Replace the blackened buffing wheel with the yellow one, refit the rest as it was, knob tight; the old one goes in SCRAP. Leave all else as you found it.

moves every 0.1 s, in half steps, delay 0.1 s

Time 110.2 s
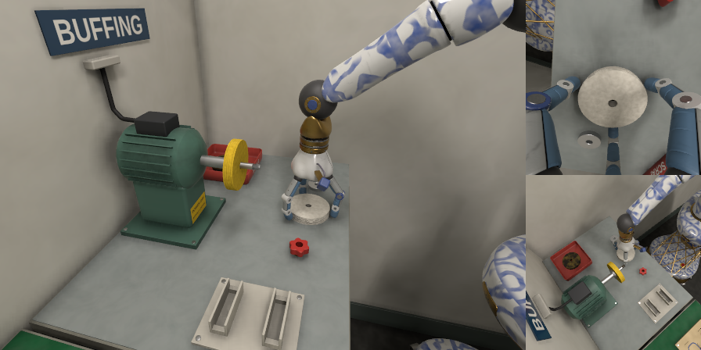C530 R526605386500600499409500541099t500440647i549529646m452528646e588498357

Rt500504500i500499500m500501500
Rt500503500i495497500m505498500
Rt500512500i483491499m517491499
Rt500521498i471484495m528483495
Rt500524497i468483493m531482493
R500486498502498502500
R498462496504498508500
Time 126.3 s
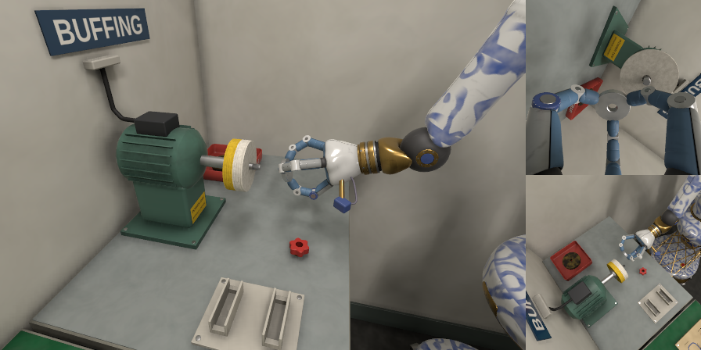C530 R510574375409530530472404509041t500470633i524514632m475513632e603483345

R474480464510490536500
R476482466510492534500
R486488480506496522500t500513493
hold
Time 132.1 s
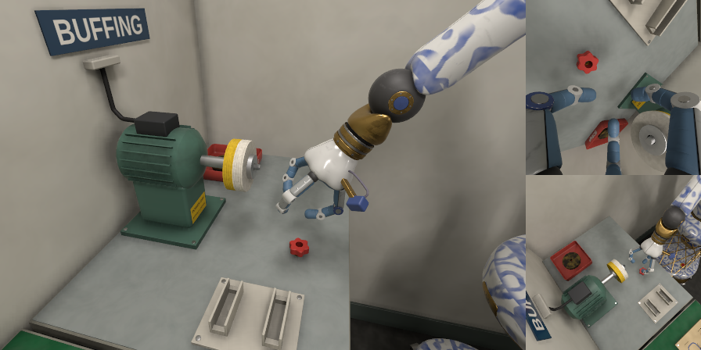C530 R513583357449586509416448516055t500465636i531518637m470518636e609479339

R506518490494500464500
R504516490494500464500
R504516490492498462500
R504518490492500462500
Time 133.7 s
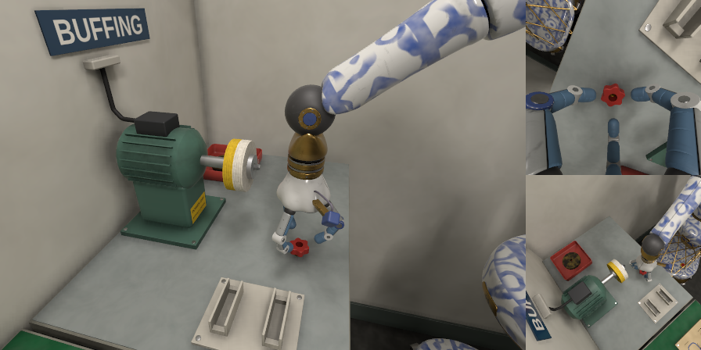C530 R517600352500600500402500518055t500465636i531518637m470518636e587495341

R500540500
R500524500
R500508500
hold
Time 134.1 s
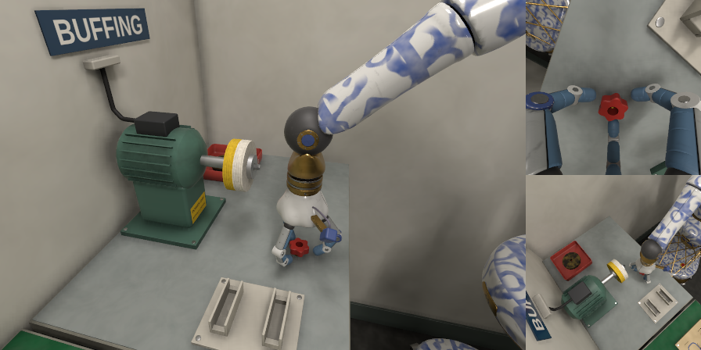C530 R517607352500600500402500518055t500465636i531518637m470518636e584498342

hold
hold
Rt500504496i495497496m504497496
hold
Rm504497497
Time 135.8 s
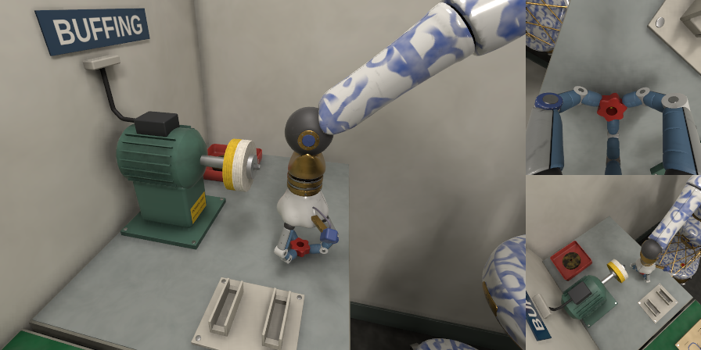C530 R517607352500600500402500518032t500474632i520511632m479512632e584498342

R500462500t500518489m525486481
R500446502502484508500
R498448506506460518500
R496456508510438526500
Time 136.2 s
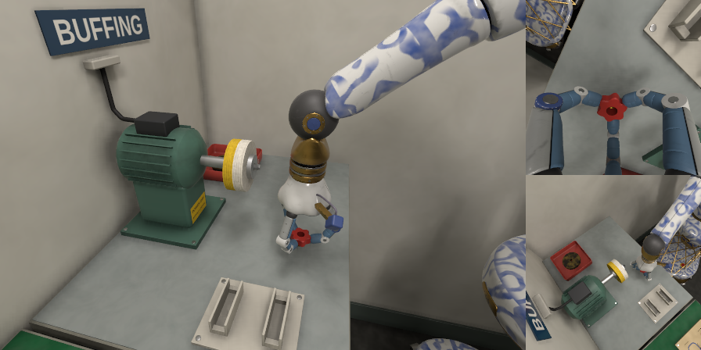C530 R517599352496600501401496509032t500475632i519511632m479512632e587495342

R496466510514428530500
R496474510520426530500
R494478512526426530500
R494478510530426530500
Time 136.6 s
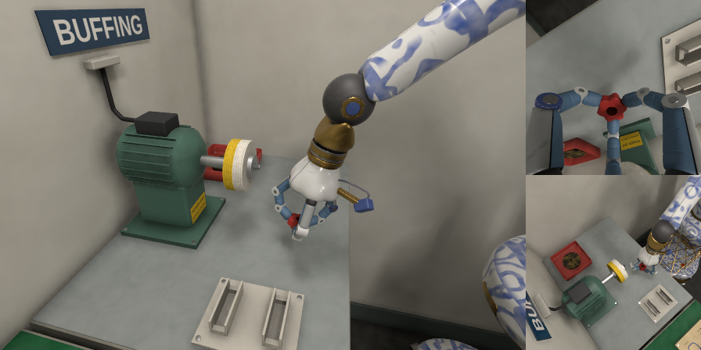C530 R515592355473596505412477458032t500475632i519511632m479512632e598487344

R496478510534428530500
R496478510540432528500
R494478512544434528500
R494480512550436528500
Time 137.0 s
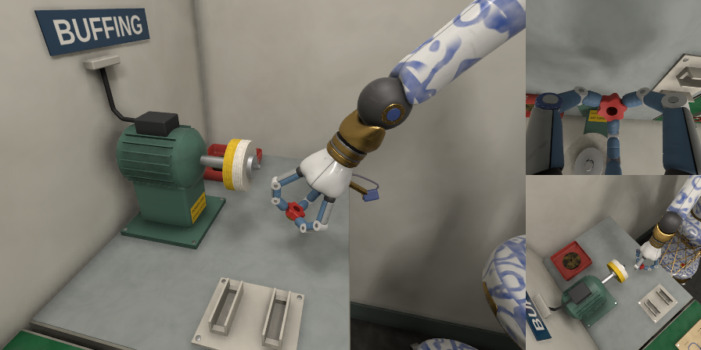C530 R513587357449586509451480415032t500475632i519511632m479512632e606482345

R494480512552440526500t500518488i475486480m525487480
R494480506556444524500
R494478510560446526500
R492474512566450526500e482506434
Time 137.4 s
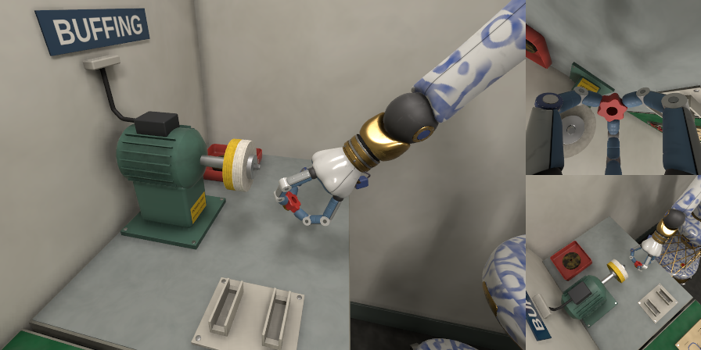C530 R511583359429570512494512401032t500475632i520511632m479512632e608480336

R492476514568458524500e478512448
R492478514572462524500
R492480512574466522500
R492480512578472522500
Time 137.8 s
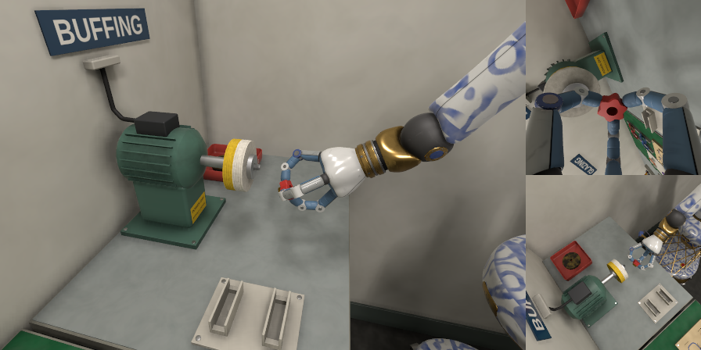C530 R509578362414548517517559421032t500475632i520511632m479512632e604482324

R490482512580476522500
R490482512582480520500
R490482512582486518500
R492482510582492518500
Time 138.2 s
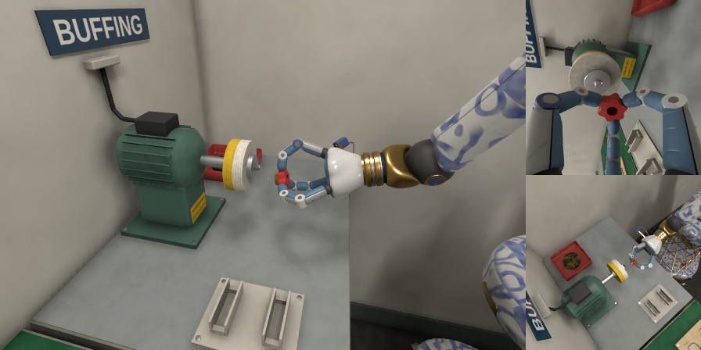C530 R507573364405523522516594470032t500475632i520511632m479512632e594490313

R490484512582496518500
R492488510564500514500e450582444
R496496506532500508500e472550468
hold
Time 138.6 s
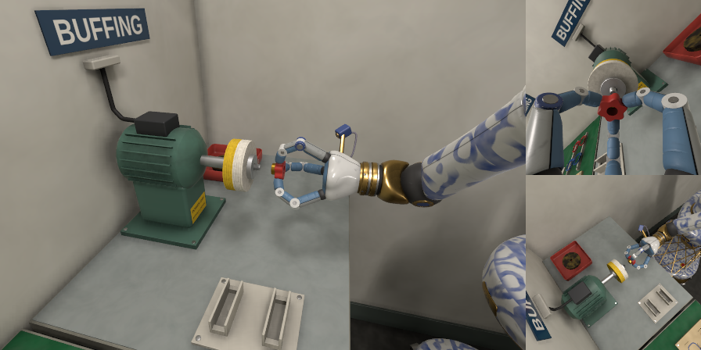C530 R506569366403501525506598520032t500475632i520511632m479512632e583506300

R500502502
hold
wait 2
R500500502i474487480m526487480
hold
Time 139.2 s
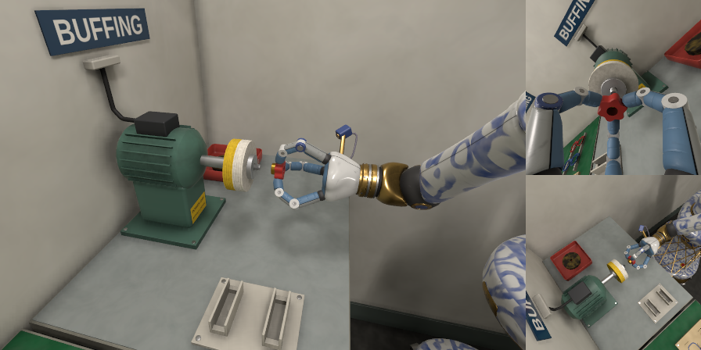C530 R506569367403500525505598520032t500475632i520511632m479512632e582508299

hold
hold
R486500504
R474500508
R474502510
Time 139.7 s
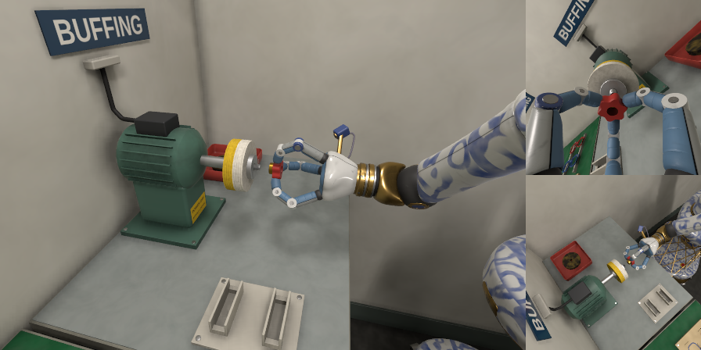C530 R504569367403500525505598520032t500475632i520512632m479512632e581508299

R478500508
R482500506
R484500504
R490500504
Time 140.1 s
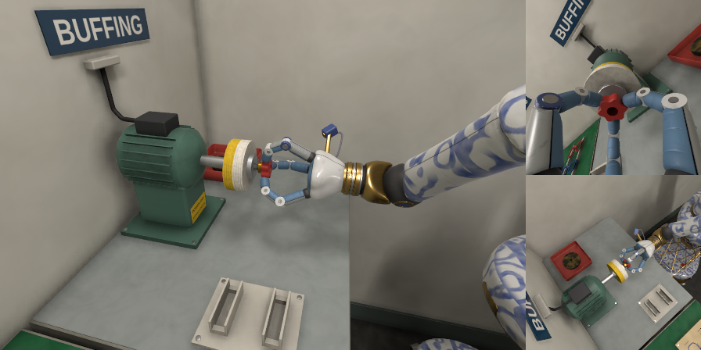C530 R499569368403500525505598520032t500475632i519512632m479512632e579510300

hold
hold
R494500502456502512500
R494502502410502524500
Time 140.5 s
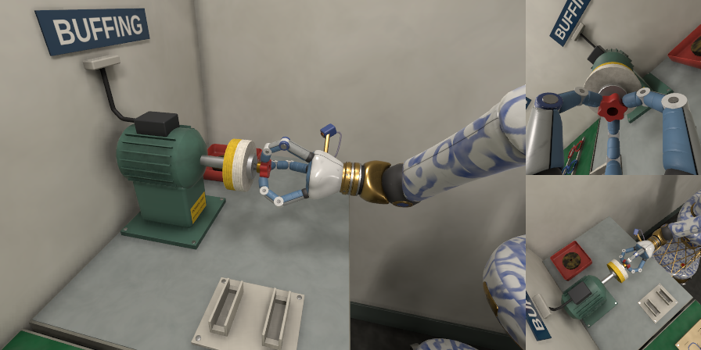C530 R499569368403500525505598518032t500475632i519512632m479512632e579510300

R494500502390500530500
R494500502388500530500m526488481
R494500502388500530500
R494500502386500530500
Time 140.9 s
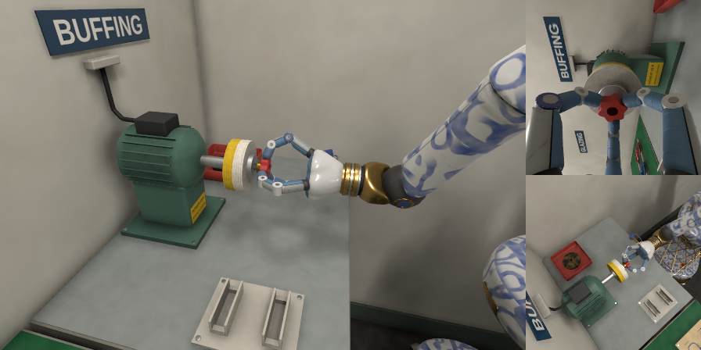C530 R499569368403500526485581444032t500475632i519512632m479513632e582501313

R494500502386500530500
R494500502386500530500
R494500502388498530500
R494500502388498530500
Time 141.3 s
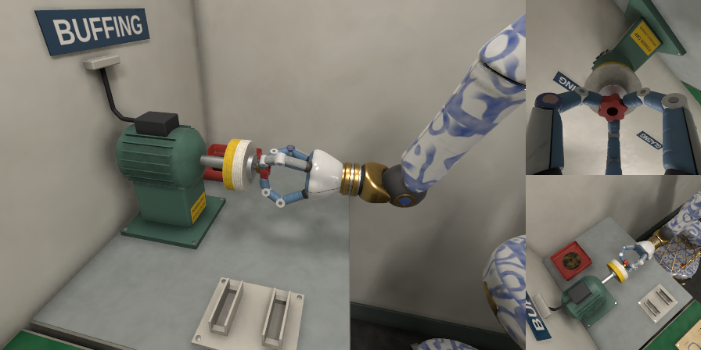C530 R499569368403500525475510404032t500475632i520512632m479513632e584496326

R494500502388500528500
R494500502386500528500
R494500502386500530500
R494500502388500530500
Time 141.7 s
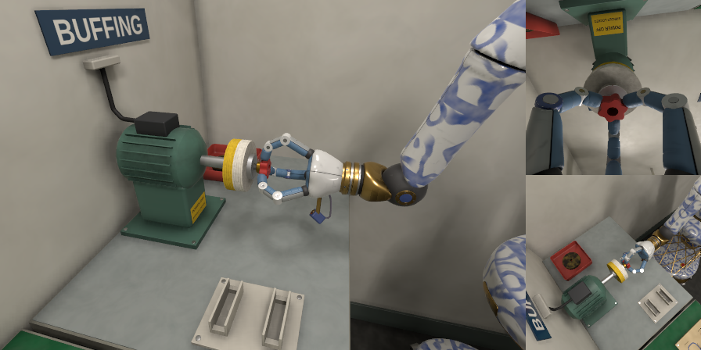C530 R499569368403500525482433428032t500475631i520512632m480513632e587494336

R494500502388500530500
R494500502386500530500
R494500502386500530500
R494500502388500530500i474487481m527488480
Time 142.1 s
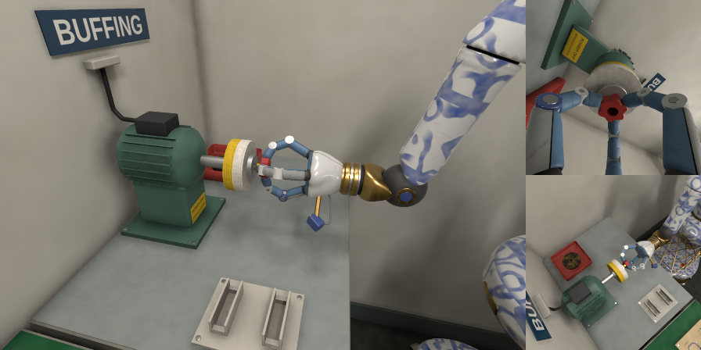C530 R499569368403499525501400500032t500475631i520512632m480513632e589493345

R494500504388500530500
R494500504388498530500
R496500502388498530500
R496500502386500530500
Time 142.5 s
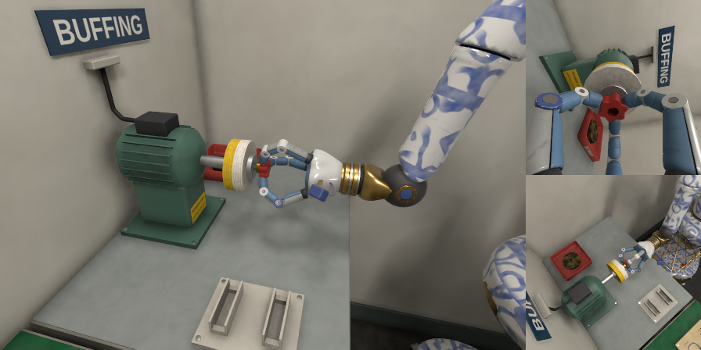C530 R499568368403499525519433572032t500476631i520512632m480514632e591494354

R496500502388500530500
R498500502388500530500
R498500502388500530500
R500500502388500532500
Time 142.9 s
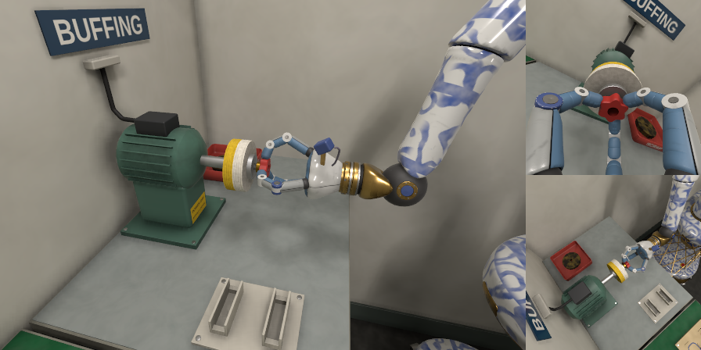C530 R498569369403500526526510596032t500476631i520512632m480514632e595496364

R500500502388500532500
R502500500388500532500
R502500500388500530500e526542572
R504500500388500530500
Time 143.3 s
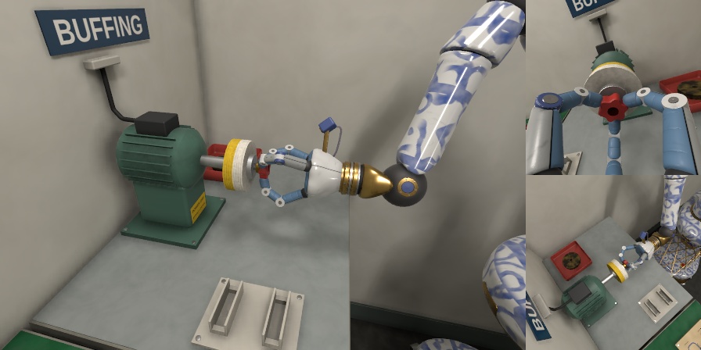C530 R499569369403500526515581557032t500476631i520512633m480514632e598501375

R504500500388500530500
R504500498394500528500t500516490i474488480
R504500500432500520500
R506500500474500508500
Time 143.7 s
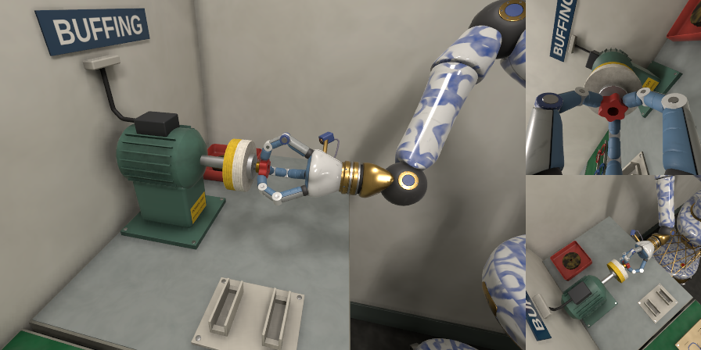C530 R499569369403501525497599485032t500476631i519512633m480514632e605512391

hold
Rm526486479
Rt500513493i479490486m521489486
Rt500504498i492496496m508496496
Rt500499500i500500501m501500500
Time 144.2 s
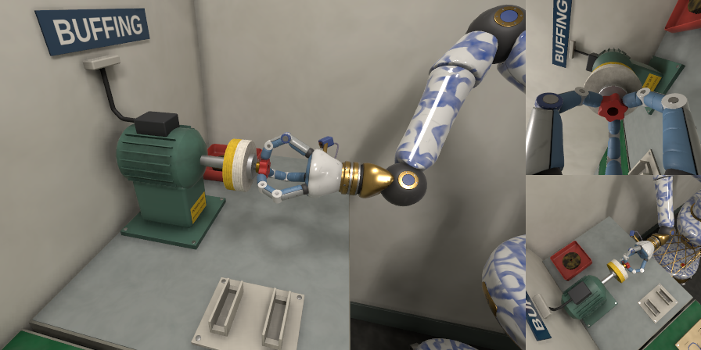C530 R499569369403500525495598480032t500475632i519512633m480513632e606514393

Rt500499500i501500500m499501500
Rt500498499i501501499
Rt500498499i502501499m499501499
Rt500494500i506503499m496502499
R500498498i507503500m495503499
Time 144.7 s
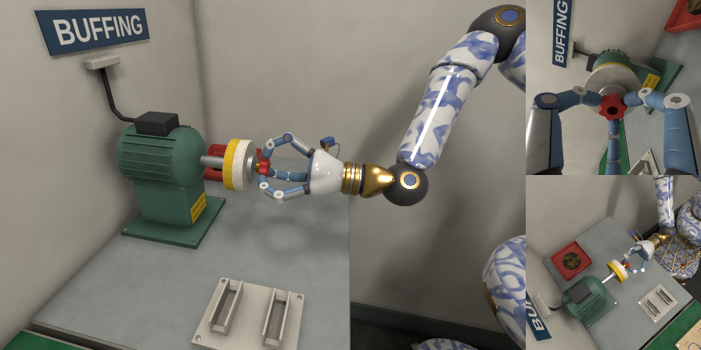C530 R499569369403500525495598480037t500473631i521513633m477515633e606514393

Rt500497501i505502500m495502500
Rm498500500
R500500500508500498500
R498500500544500488500
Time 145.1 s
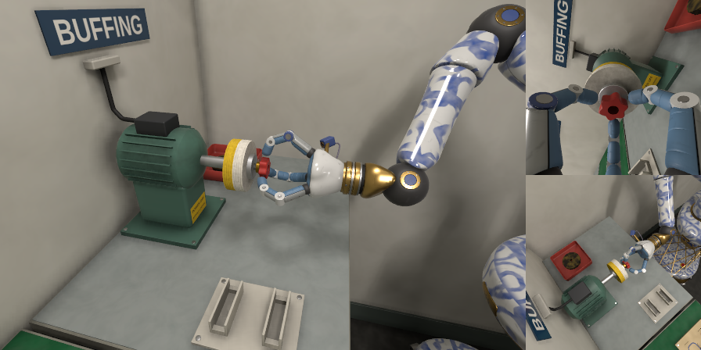C530 R499568369403500525495598480048t500468632i527516633m473517633e606514393

R496500500586500478500
R496500500606500472500
R498500502610502470500
R498498502612502470500
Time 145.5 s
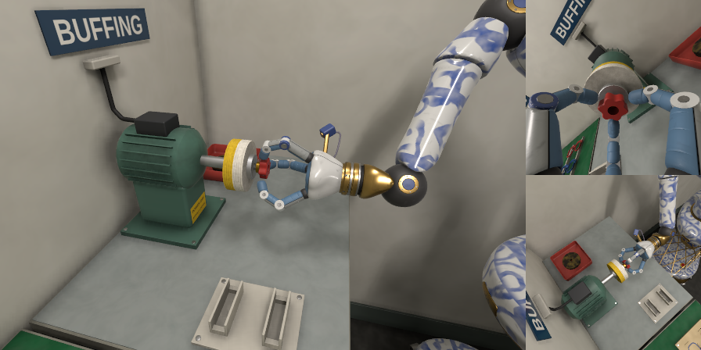C530 R499569368403500525508595531047t500468632i527516633m473516632e601506384

R498498500610500470500
R500498500610500470500
R502500500610500470500
R500500500610500472500
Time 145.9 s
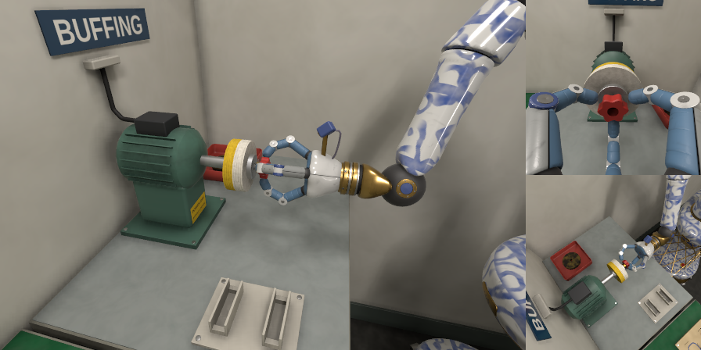C530 R498569369403500525523539589047t500468632i527516633m473516632e597498370

R500500500610502472500
R500500500612502470500
R500500500612502470500
R500500500610500470500
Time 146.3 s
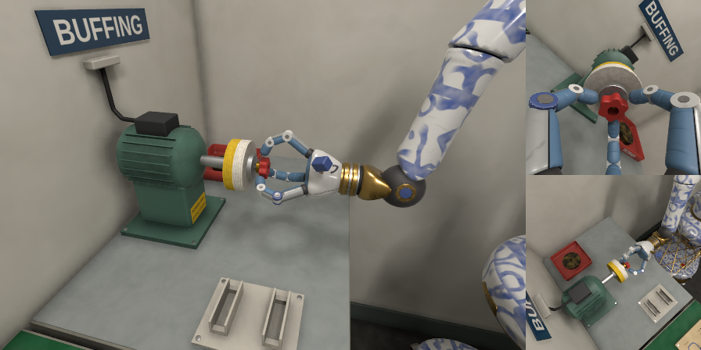C530 R498569369403499525523458588047t500468632i527516633m473516632e593495359

R500500500608500470500
R500500500610500470500
R500500500612500470500
R500500500612502470500
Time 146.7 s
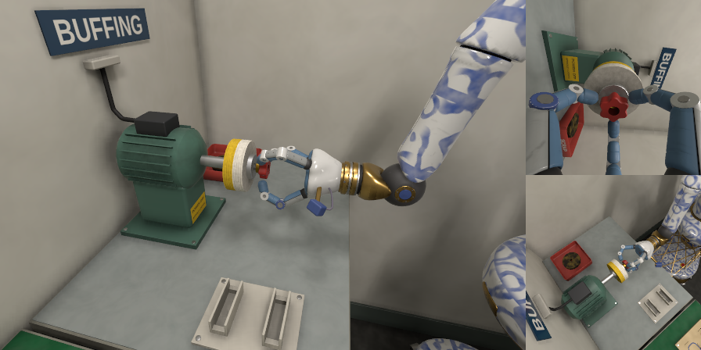C530 R498569369403500524508405529047t500468632i527516633m473516632e590494350

R500500500610502472500
R500498500610500472500
R500498500610500470500
R502500500612502470500
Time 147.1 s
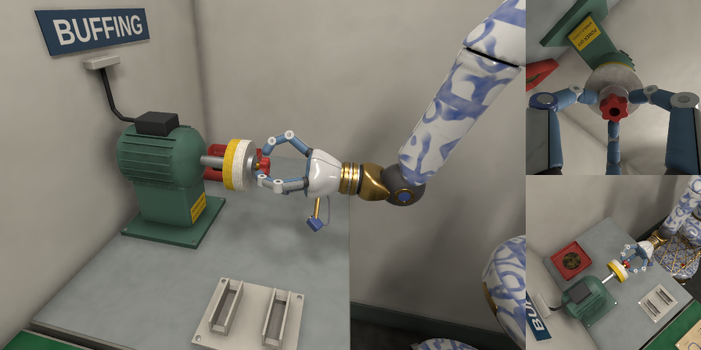C530 R498569369403500524488414451047t500468632i527516633m473516632e588494341

R500500498612502470500
R500500500612500470500
R500500500610500470500
R500500500610500472500
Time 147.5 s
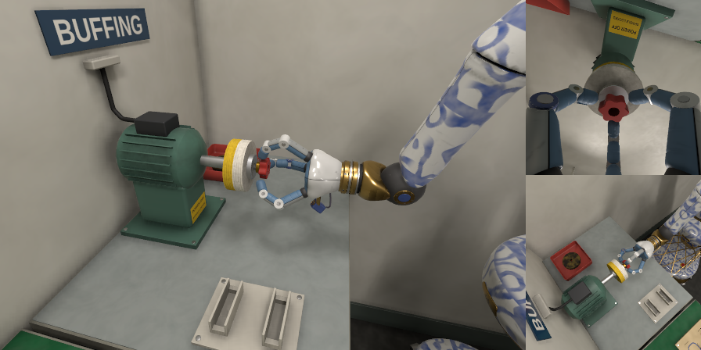C530 R498569369403501524476481405047t500468632i527516633m473516632e586495332

R500500500612500472500
R500500500610502472500
R500500500610502472500
R500500500610500472500
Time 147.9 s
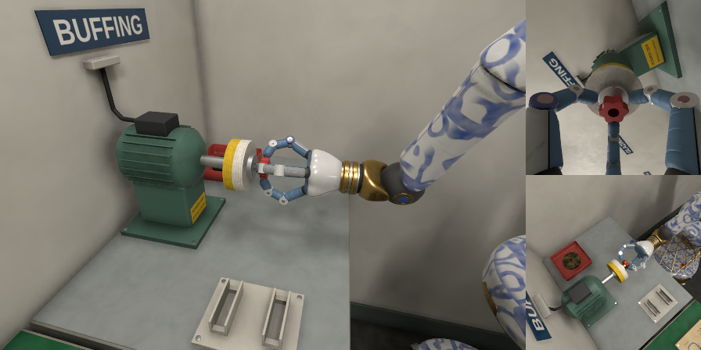C530 R498569369403501525481560422047t500468632i527516633m473516632e583498321

R500500500610500470500
R500500500612502472500
R500498498604502474500
R500498500566500484500
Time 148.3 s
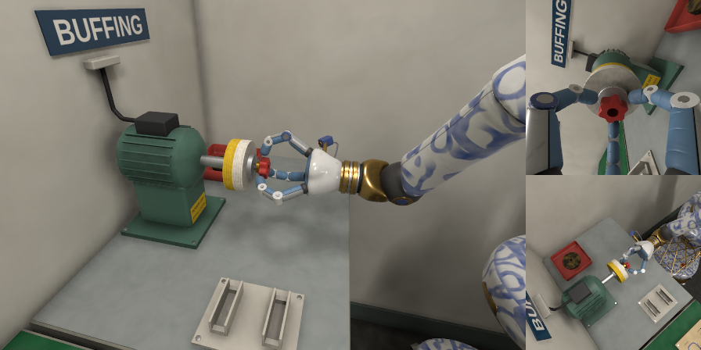C530 R498569369403501525498600491047t500468632i527516633m473516632e580505307

R500500500526500494500
hold
R500500500
hold
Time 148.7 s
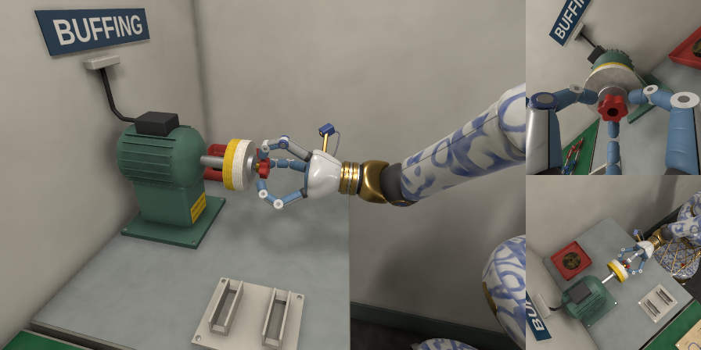C530 R498569369403500525506598521047t500468632i527516633m473516632e579510300

hold
Rt500504500i496498499m504497500
hold
Ri495497500m504497500
Rt500505500i496498500m504498500
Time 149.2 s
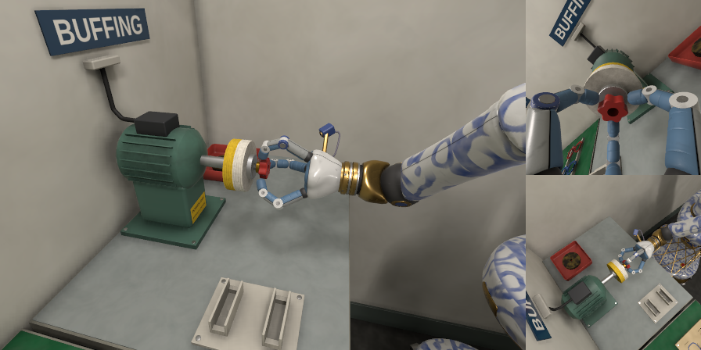C530 R498569369403500525505598521042t500471632i525514632m475514633e579510301

Rt500505500i496498500m504498500
Rt500505500i496497500m500501500
Rt500502499i496497498m504497498
Rt500509494i486492491m515491491
Rt500513491i481489486m520488486
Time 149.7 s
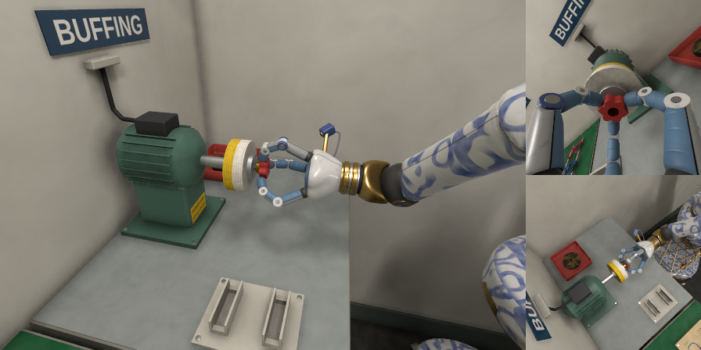C530 R498569369403500525505598521035t500475633i521512633m477514633e580510300

Rt500513492i482490487m518489487
R502500500474500506500t500512493i483491488m517490488
R502500500432500518500t500514492i481489486m519488486
R502500500400500526500t500516491i479488484m521487484
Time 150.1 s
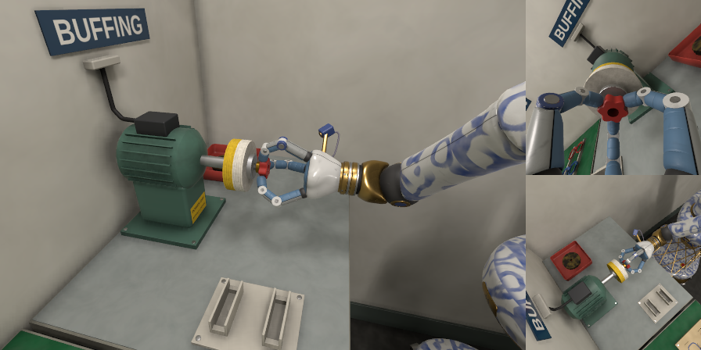C530 R498569369403500525504599514032t500476632i520511632m479512632e580509302

R502500500388500530500t500518489i477487482m524486482
R502500500388500530500
R502500500388500528500
R502500500388498528500
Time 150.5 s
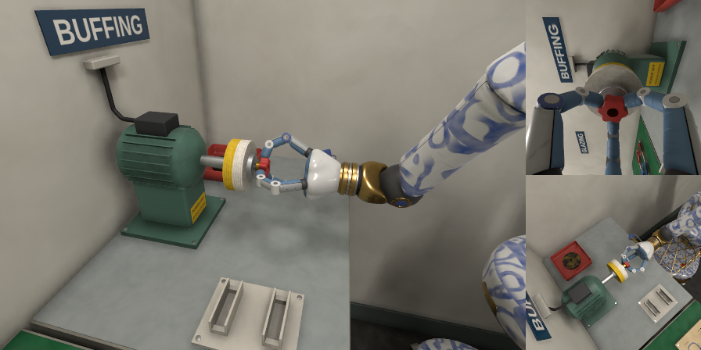C530 R498569369403500526485581443031t500476632i520511631m479512631e582500315

R502498502388498530500
R502498502388500530500
R502498502388500530500
R502500502388500530500
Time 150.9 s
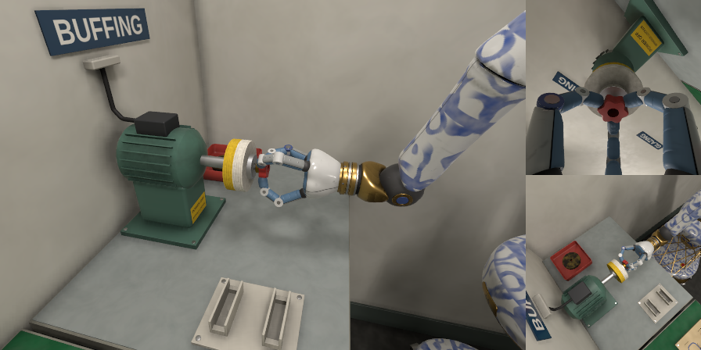C530 R498569369403500525475511404031t500476632i520511631m479512631e585496327

R502500502386498530500
R502500502386498530500
R502500502386498530500
R502500502388500530500
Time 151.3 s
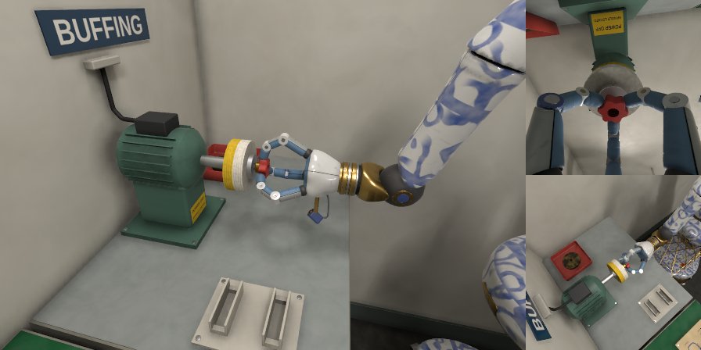C530 R498569369403500525482433428031t500477631i520511631m479512631e587494337

R502500502388500528500
R502500502388500530500
R502500502388500530500
R502500502388498530500
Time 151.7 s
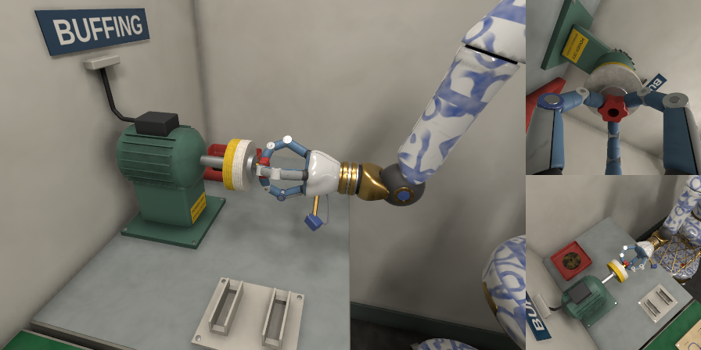C530 R498569369403500525500400500031t500476632i520511631m480512631e589494346

R502500502386498530500
R502500502388500530500
R502500502388500530500
R502500502386500530500
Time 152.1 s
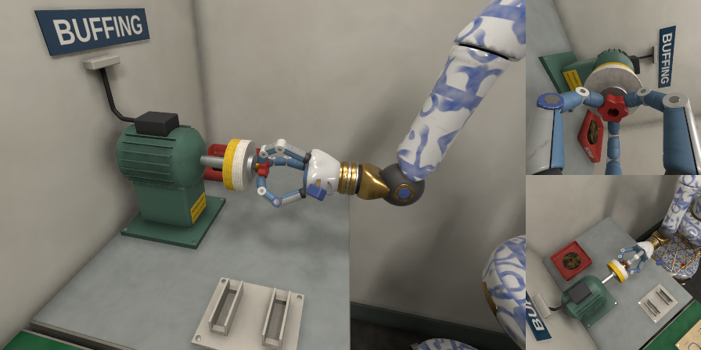C530 R498569369403500525519433572031t500476632i520511631m480512631e592494355

R502500502386500530500
R502500500388500530500
R502502500388500530500
R500500500388500530500
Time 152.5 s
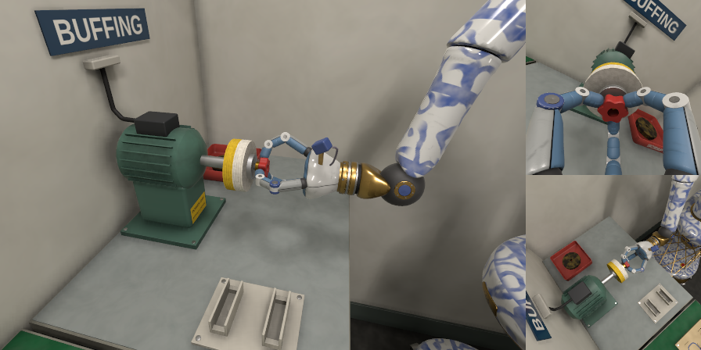C530 R498568369403500525525510596031t500476632i520511631m480512631e595497365

R500500500388500530500
R502500500388500530500t500517489i476488482m522485482
R502500500388500530500
R500500500388500530500
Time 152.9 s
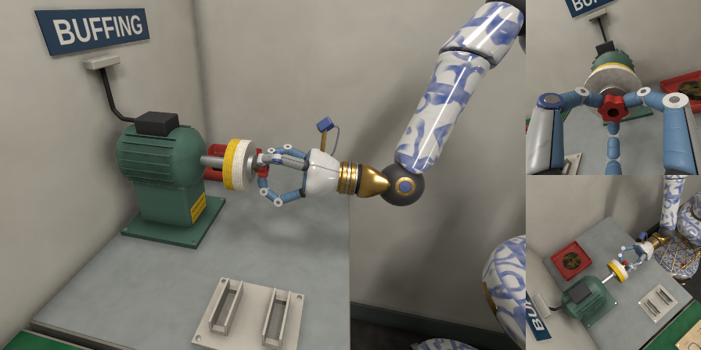C530 R498568369403500526515581557031t500476632i520511631m479512631e599502377

R500500500390500530500
R500500500414500524500
R500498500456500512500
Rt500515490i479488484m522487484
